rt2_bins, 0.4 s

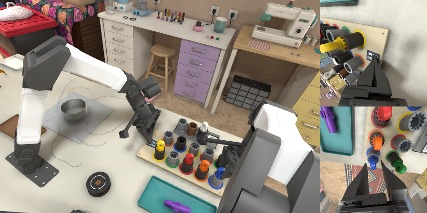R 340 -262 92, 0 0 -100, 90 44 0, 38. L 352 11 27, 5 -52 -85, 3 85 -52, 0. Camera -48 -221 620, 67 34 -66, 51 -86 8

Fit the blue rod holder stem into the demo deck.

0 128 128 127 128 129 128 230 128 128 128 128 128 128 255
